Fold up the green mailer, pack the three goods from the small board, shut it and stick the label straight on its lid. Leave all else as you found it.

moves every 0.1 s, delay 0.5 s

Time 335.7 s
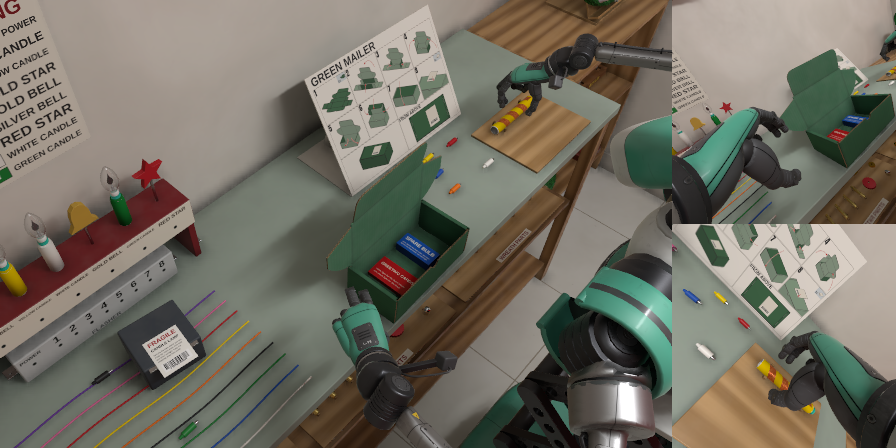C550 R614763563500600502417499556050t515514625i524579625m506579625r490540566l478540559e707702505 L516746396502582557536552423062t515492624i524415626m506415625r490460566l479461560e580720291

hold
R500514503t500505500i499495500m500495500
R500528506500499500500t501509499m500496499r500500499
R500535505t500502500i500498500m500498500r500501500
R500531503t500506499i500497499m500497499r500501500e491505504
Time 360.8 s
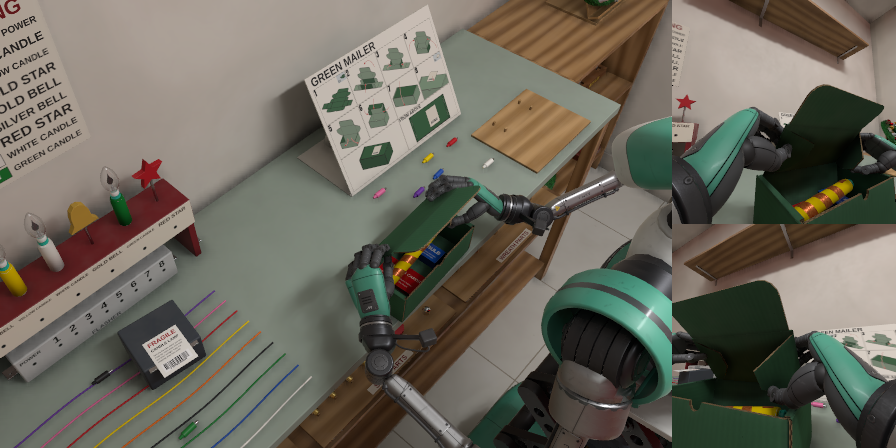C550 R556760472408529474462419546043t517521624i521578625m504581625r488580621l472582609e686745499 L527754437531530590548577458000t517453621i522438625m505440623r488442620l472439609e581767327

R499501501500500500500t499499500i500497500m500499500r500498500l500499500 L500502501500500500500
R500495503500501497500t500501500i500499500m500501500r500501500l500502500 L501503500502500502500
R502489506501502494500t500501500i500501500r500502500l500504500 L502504500504500504500
R506485512501502493500t501500500i500503500m500503500r500503500l500504500e511483508 L501504500503500504500
R510487515501501494500t501499500i500504500m500503500r500504500l500504500 L501503500m500508495r500503499
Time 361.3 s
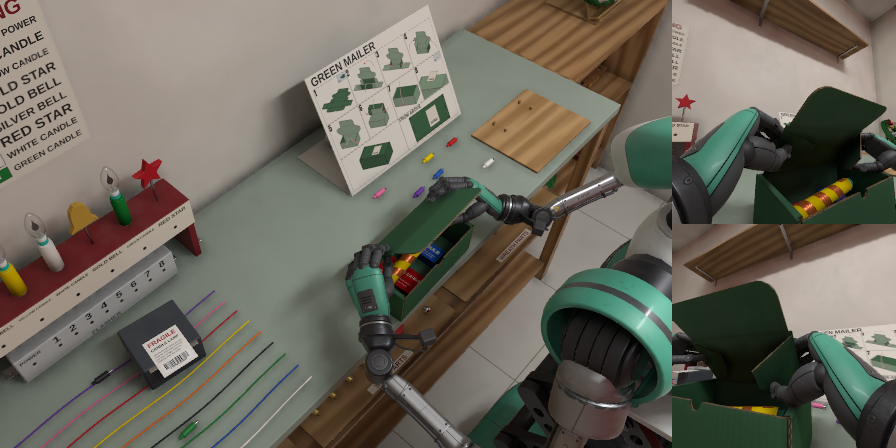C550 R556760472407528474463419546036t517523624i521574625m504573625r488571622l472571609e686745499 L527755437531530590548577458000t517453622i522438625m505440623r488442620l472439609e581768327

R512489518501501494500t501498500i500504500m500504500r500504500l500504500
R512488518500502492500t500493500i500507500m500506500r500509500l500509500
R512483517500503488500t499484500i500511500m500511500r500513500l500514500
R511479514501504485500t499478499i500516500m500516500r500516500l501513499
R509476510502504483500t499479500i500517500m500518500r500518500l501512497
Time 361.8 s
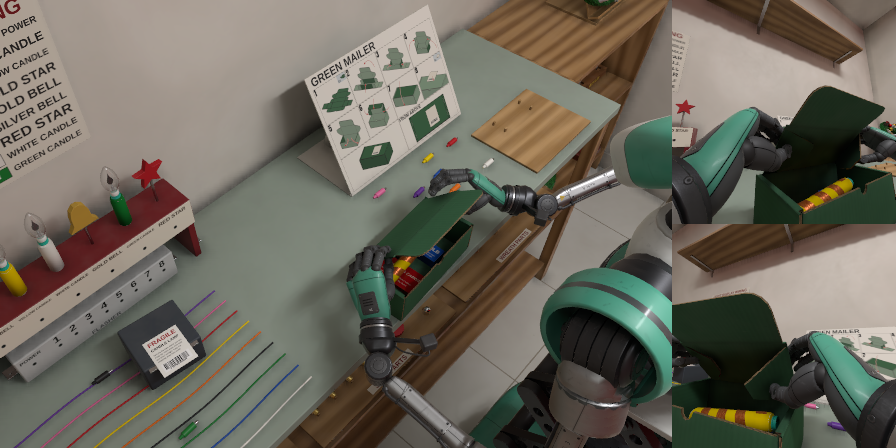C550 R557756476409535477458422546039t516522624i521575625m504575625r487573622l472575609e689742501 L527755437530528591544581461000t517453621i522438625m505440623r488442620l472439609e583769330

R506475507501504483500t499482499i500514500m500519500r500518500l500513494
R501473503501504483500t500484497i500517496m500518498r500516498l500513494
R497472499501504482500t500484493i500517492m500517494r500515495l500514492
R494472495501504481500t500484492i500519489m500518491r500514493l500514490
R493472493500504481500t502487492i500512492m500512492e472470511
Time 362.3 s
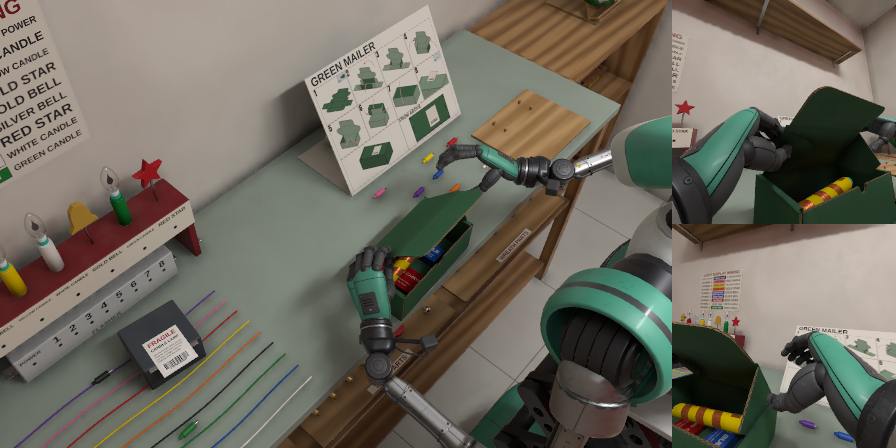C550 R564749484417552482446430547072t516503624i521591626m504590625r487589622l472591609e697729505 L527755437530528591544581461000t517453622i522438625m505440622r488442620l472439609e584769330

R492473493501504482500t500493495m500507496r500510494e467470509
R491473493501504482500
R489476490501504482500l499504497
R486480486501504482500
R479488479501503482500l499504497
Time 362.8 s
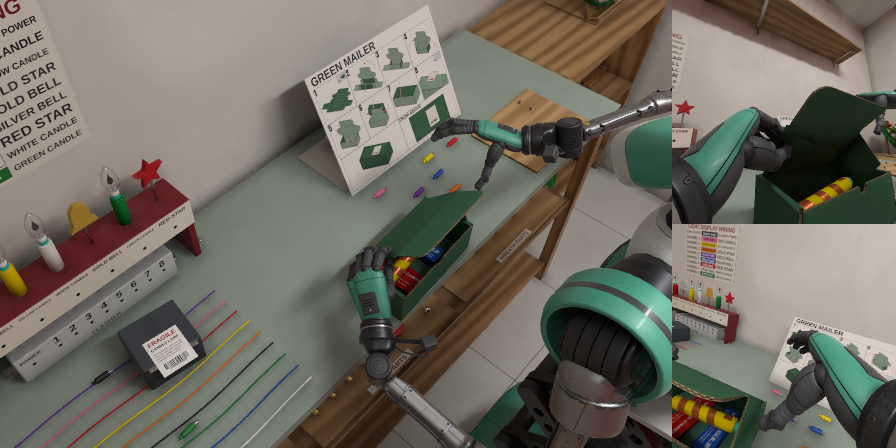C550 R564736484436576488431449550096t515477617i521617617m504618618r487614617l473610598e693713510 L527755437530528591544581461000t517453622i522438625m505440622r488442620l472439609e584769330

R473495473501503482500l499504496e437476492
R467503467501504483500e432479485
R464507464501504484500e429483476
R463510462501504485500e431488469
R464511462501503486500e437491464
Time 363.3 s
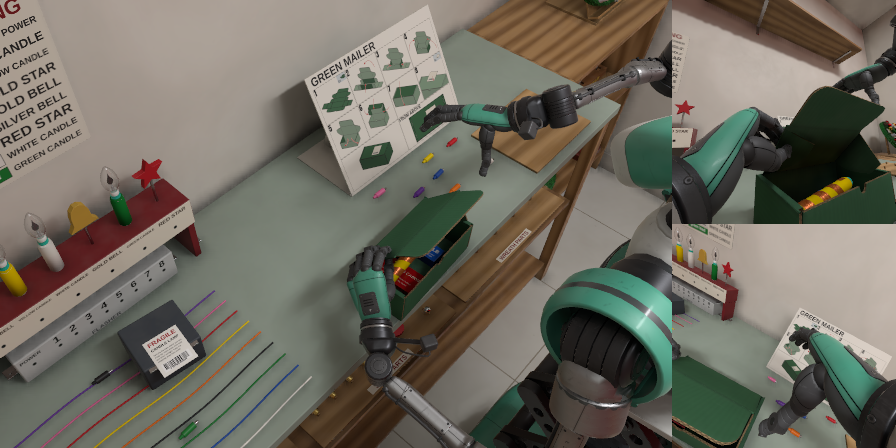C550 R558725478464593494421473555096t515475615i521621615m504622616r487622612l472615594e668697513 L527755437530528591544581461000t517453622i522438625m505440622r488442620l472439609e584769330

R466511463501503487500e446493462
R470511465501502489500
R477510468501501494500
R484508473 Lt495483491r501503498
R492505485
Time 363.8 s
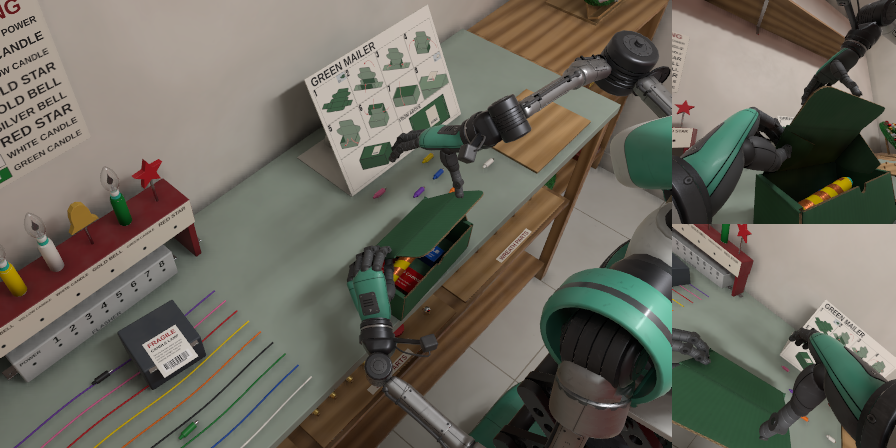C550 R542729461492600497420495560096t514473614i521621615m504622616r487622612l472615594e634689501 L527755437530528591544581461000t517453622i522438625m505440622r488442620l472439609e584769330

R497502495
hold
R500500500
hold
R502504498
